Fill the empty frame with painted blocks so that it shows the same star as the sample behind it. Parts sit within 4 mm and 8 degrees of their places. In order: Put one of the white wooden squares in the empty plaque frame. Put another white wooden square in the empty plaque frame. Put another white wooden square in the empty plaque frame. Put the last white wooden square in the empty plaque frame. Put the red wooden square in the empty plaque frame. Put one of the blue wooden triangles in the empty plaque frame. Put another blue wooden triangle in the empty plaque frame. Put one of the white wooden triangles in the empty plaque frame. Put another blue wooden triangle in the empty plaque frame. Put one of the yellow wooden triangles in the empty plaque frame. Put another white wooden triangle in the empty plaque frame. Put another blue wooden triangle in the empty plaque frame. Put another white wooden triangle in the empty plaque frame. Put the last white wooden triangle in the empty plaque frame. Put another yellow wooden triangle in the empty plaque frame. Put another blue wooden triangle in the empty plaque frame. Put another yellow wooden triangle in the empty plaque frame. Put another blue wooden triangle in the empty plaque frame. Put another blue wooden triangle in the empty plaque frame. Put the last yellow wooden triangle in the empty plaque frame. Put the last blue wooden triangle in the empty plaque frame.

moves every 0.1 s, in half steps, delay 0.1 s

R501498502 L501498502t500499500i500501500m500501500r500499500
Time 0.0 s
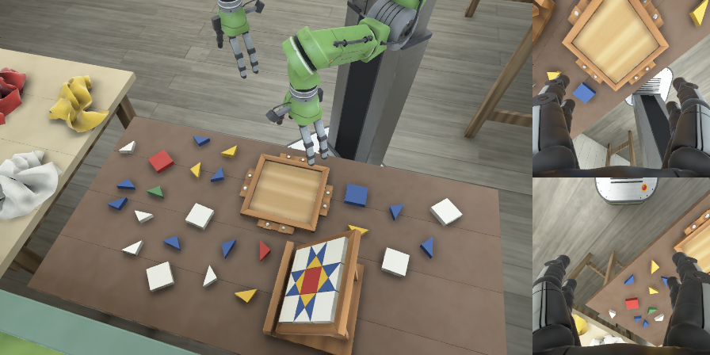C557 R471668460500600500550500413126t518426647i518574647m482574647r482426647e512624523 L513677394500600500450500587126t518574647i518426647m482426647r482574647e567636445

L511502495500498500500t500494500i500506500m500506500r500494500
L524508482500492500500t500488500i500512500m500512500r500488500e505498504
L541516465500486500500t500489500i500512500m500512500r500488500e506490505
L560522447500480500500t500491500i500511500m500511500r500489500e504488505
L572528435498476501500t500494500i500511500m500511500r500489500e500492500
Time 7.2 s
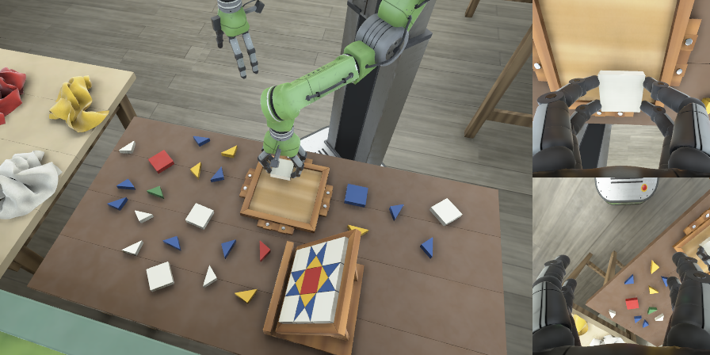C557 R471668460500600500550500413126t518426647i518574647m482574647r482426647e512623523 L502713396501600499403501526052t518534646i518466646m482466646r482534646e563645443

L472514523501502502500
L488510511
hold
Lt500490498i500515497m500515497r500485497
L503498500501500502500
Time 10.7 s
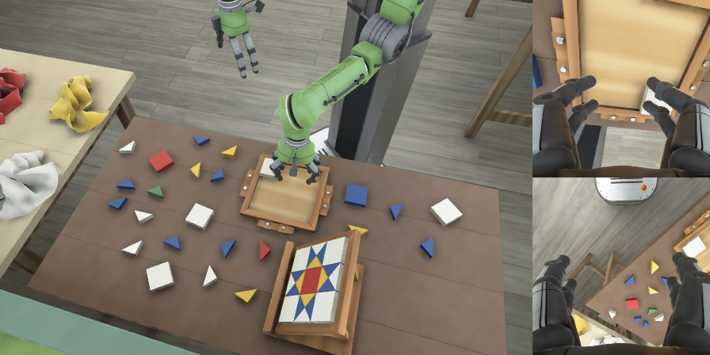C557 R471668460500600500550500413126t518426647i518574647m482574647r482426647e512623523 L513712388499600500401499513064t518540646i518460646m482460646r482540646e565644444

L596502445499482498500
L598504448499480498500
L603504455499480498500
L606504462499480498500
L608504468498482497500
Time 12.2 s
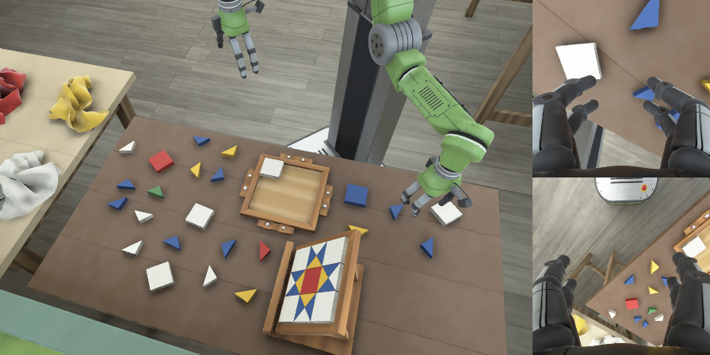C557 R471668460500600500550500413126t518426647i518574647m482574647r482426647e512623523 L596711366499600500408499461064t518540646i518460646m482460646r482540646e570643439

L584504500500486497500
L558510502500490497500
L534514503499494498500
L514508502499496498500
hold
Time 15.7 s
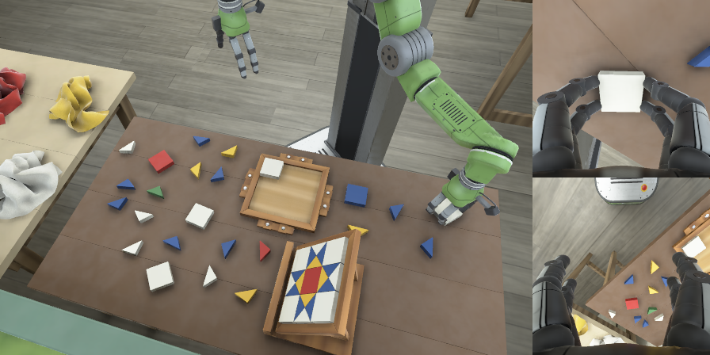C557 R471668460500600500550500413126t518426647i518574647m482574647r482426647e512623523 L612722366500600500413500451053t518534646i518466646m482466646r482534646e575645432

L451456486500504500500t500490498i500515497m500514497r500485497
L425460478500506500500
L408470475500508500500
L400480478500510500500
L398486482500512500500
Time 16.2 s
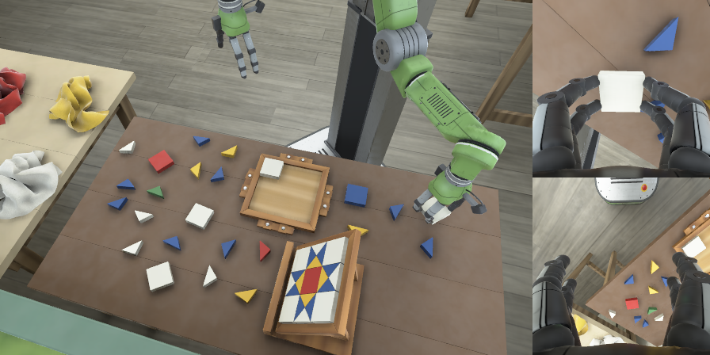C557 R471668460500600500550500413126t518426647i518574647m482574647r482426647e512623523 L597713362500600500411500455052t518534646i518466646m482466646r482534646e571644435

L395492488501514502500
L394496493500516503500
L396502499500518503500
L396506506500518503500
L395508512500520503500
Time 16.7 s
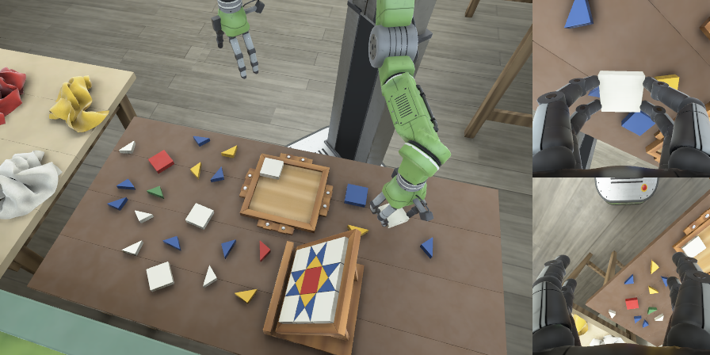C557 R471668460500600500550500413126t518426647i518574647m482574647r482426647e512623523 L569711359501600500405501468052t518534646i518466646m482466646r482534646e568644436

L396508516500524503500
L399506524500526503500
L403504536500526503500
L410502553501528502500
L420500570501530502500
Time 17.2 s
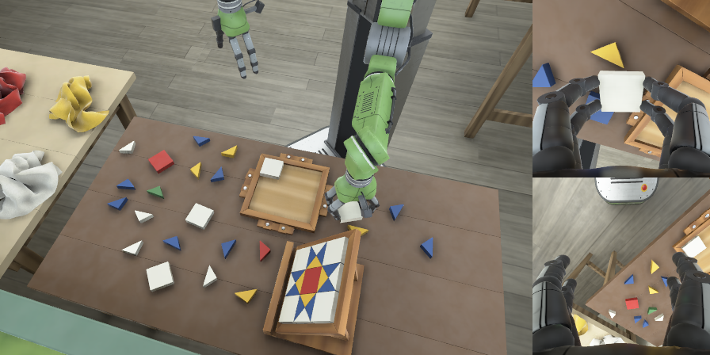C557 R471668460500600500550500413126t518426647i518574647m482574647r482426647e512623523 L542713364501600500401501488052t518534646i518466646m482466646r482534646e565644438

L434498583500530503500
L445496592500532503500
L456498589501530502500
L467502581501528502500
L480508561501522502500
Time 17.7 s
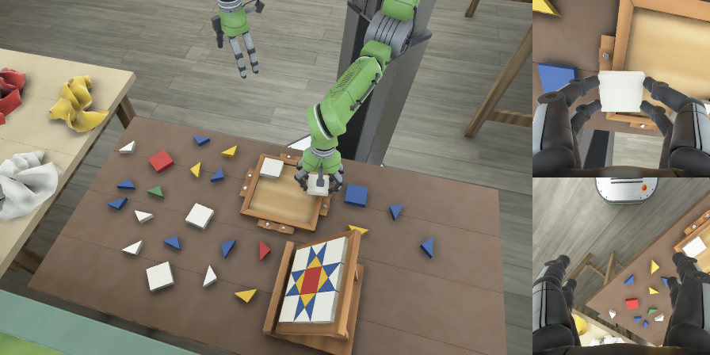C557 R471668460500600500550500413126t518426647i518574647m482574647r482426647e512623523 L525713385501600499401501516052t518534646i518466646m482466646r482534646e569644448

L489514540501514502500
L494512519
L499506508501502502500
hold
hold
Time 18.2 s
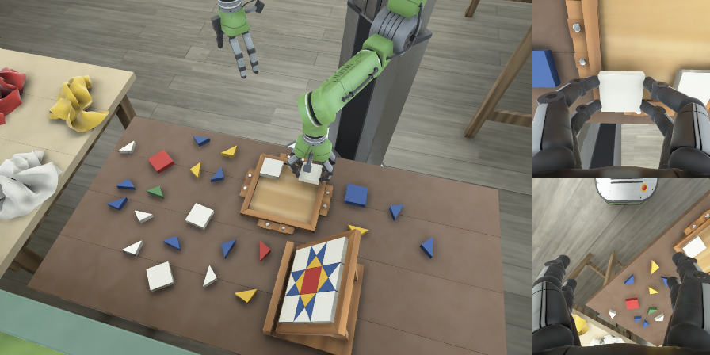C557 R471668460500600500550500413126t518426647i518574647m482574647r482426647e512623523 L522715394500600499404501527052t518534646i518466646m482466646r482534646e573644452

hold
L501500502
L500504503
L500508503500502500500
L500510503
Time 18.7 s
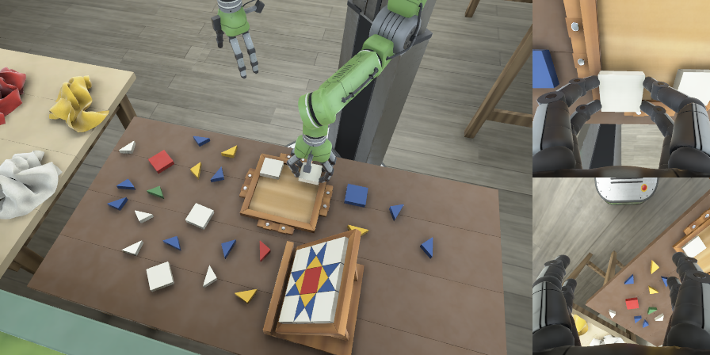C557 R471668460500600500550500413126t518426647i518574647m482574647r482426647e512623523 L522716394500600500404500528052t518534646i518466646m482466646r482534646e573645452

L501510502
L500508500
L500508500
L501508502
L504506502
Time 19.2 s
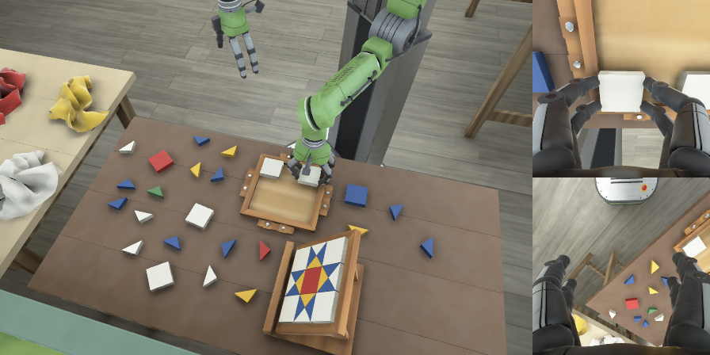C557 R471668460500600500550500413126t518426647i518574647m482574647r482426647e512623523 L521719394500600500404500528052t518534646i518466646m482466646r482534646e572645451

L505504504
L506500505
hold
hold
L501500502
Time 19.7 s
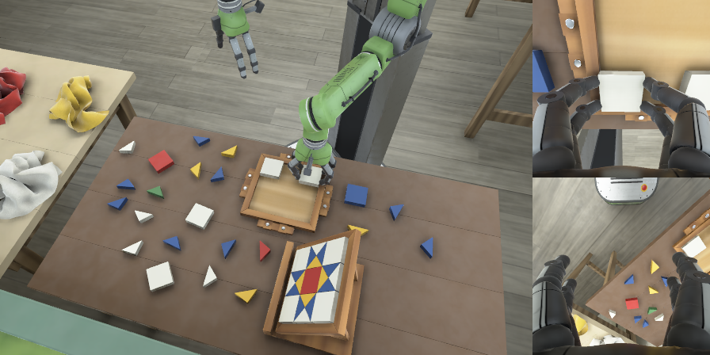C557 R471668460500600500550500413126t518426647i518574647m482574647r482426647e512623523 L522720395500600500404500528052t518534646i518466646m482466646r482534646e573645452

hold
Rt500505500i500495500m500495500r500505500 Lt500495499i500507499m500507499r500493499
Rt500511500i500489500m500489500r500511500 L501500502t500499500i500501500m500501500r500500501
Rt500512500i500489500m500489500r500511500 Lt500501500i500499500m500499500r500501500
Rt500510499i500489499m500489499r500511499 Lt500502500i500498500m500498500r500501500
Rt500507500i500489500m500489500r500511500 Lt500502500i500498500m500498500r500502500
Rt500505500i500489500m500489500r500511500 Lt500502500i500498500m500498500r500502500
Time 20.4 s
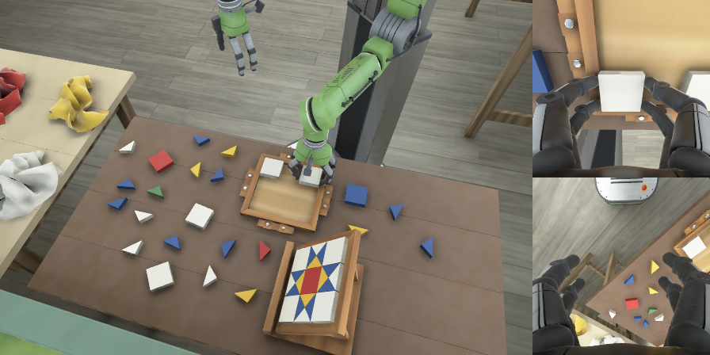C557 R471668460500600500550500413103t518440647i518559647m482559647r482441647e512623523 L522720395500600500404500528057t518536646i518464646m482464646r482536647e573645452

Rt500505500i500488500m500488500r500512500 L500490503500498500500
Rt500506500i500489500m500489500r500511500 L496476501500496500500
Rt500507500i500489500m500489500r500511500 L477468499500490500500m500499500
Rt500508500i500495500m500495500r500505500 L447470499500482500500
Rt500509500i500496500m500496500r500504500 L423476506500480500500
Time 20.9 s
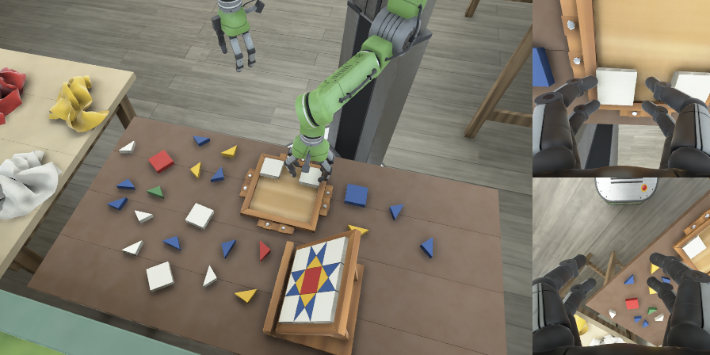C557 R471668460500600500550500413080t518448647i518544647m482544647r482456647e512623523 L520716395500600500403500525060t518538646i518462646m482462646r482538647e572645451

Rt500509500 L415482522500484500500
Rt500504500i500487499m500487499r500513499 L426486548500490500500
Rt500499500i500499500m500499500r500501500 L448490575
Rt500503500i500498500m500498500r500502500 L483488586501504502500
Rt500502500i500505500m500505500r500495500 L520480582501510502500
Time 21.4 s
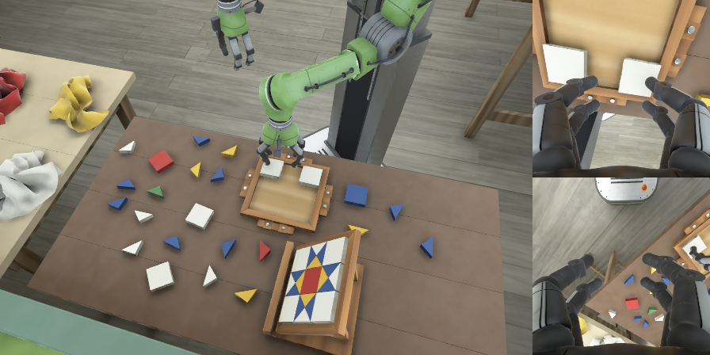C557 R471668460500600500550500413063t518457647i518536647m482536647r482464647e512623523 L500711406501600499401501513060t518538646i518462646m482462646r482538647e566645445

L545476566501516502500
L559478546503518500500
L553488528503516500500
Ri500501500m500501500r500499500 L535504514502512499500
L517510507500506500500
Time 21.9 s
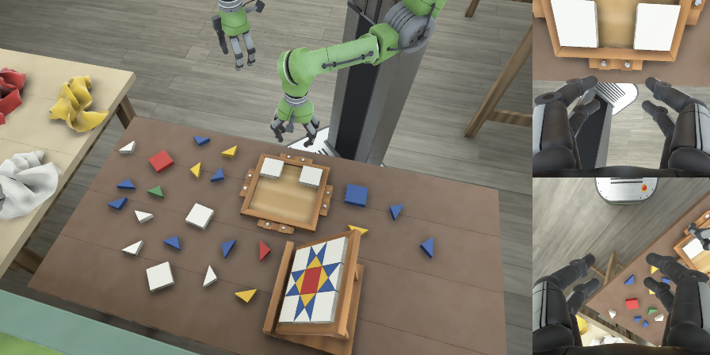C557 R471668460500600500550500413064t518460647i518540646m482540646r482460646e512623523 L512707419500600500403500526060t518538646i518462646m482462646r482538647e580643452

hold
hold
hold
hold
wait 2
R502498503
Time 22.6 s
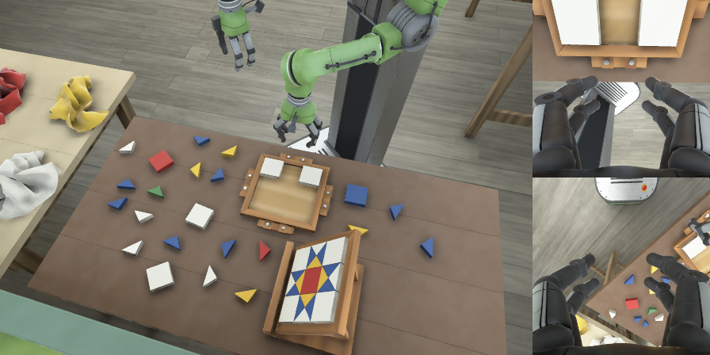C557 R471668460500600500550500413064t518460647i518540646m482540646r482460646e512623523 L513708420500600500404500528060t518538646i518462646m482462646r482538647e582643453

hold
hold
hold
B501500503
B506501510
B513503522
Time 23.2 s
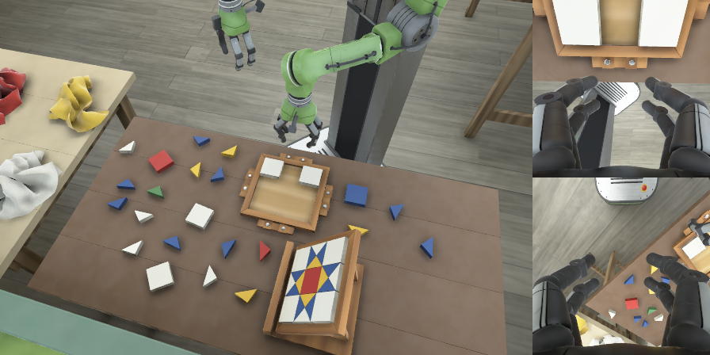C557 R471668460500600500551500414064t518460647i518540646m482540646r482460646e512623523 L513708419500600500404500527060t518538646i518462646m482462646r482538647e582643453

B519505534
B525507545
B530509555
B535510563
B538511569
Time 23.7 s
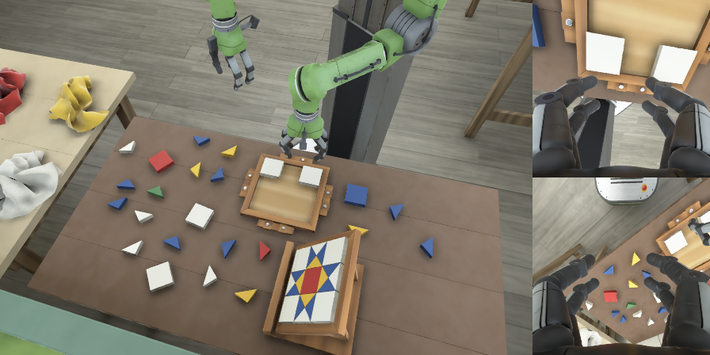C557 R469668437500600500563500423064t518460647i518540646m482540646r482460646e502623508 L517708404500600499401500512060t518538646i518462646m482462646r482538647e581642448

B541512575
B543513579
B544513580
B543514579
B542513577
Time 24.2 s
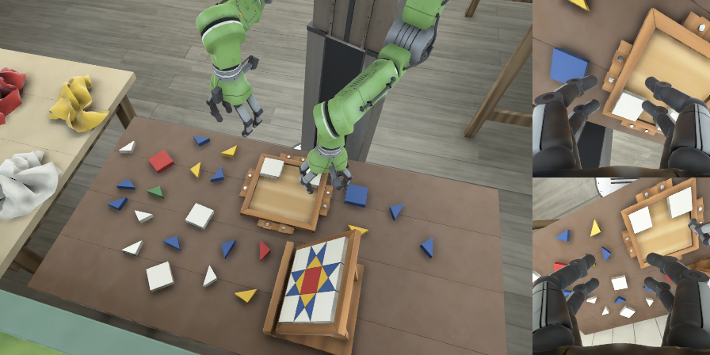C557 R475668396500600500582500443064t518460647i518540646m482540646r482460646e487623474 L531708377500600500401500484060t518538646i518462646m482462646r482538647e579643438

B540512573
R505498504 B537511567
B533510560
B528508551
B522506541
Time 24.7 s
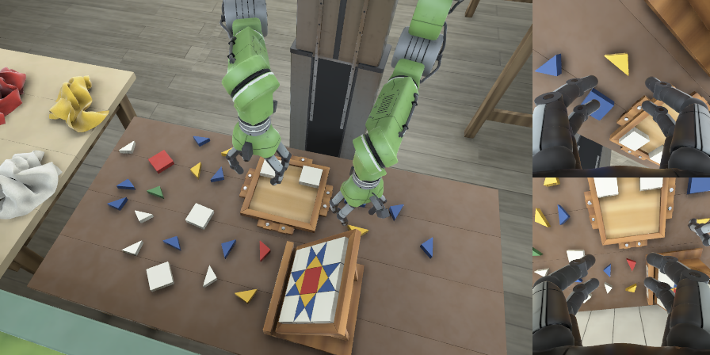C557 R491668362500600500594500465064t518460647i518540646m482540646r482460646e482623440 L549708358500600500408500460060t518538646i518462646m482462646r482538647e581642429

B516504529
B510502517
hold
hold
hold
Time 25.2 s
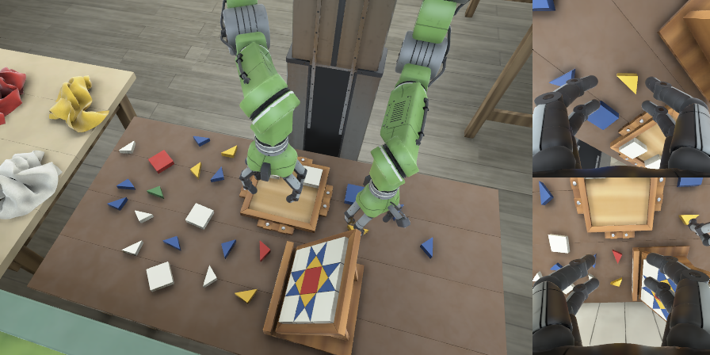C557 R497668353500600500596500473064t518460647i518540646m482540646r482460646e483623427 L555708353500600500412500453060t518538646i518462646m482462646r482538647e582642426

hold
hold
hold
hold
hold
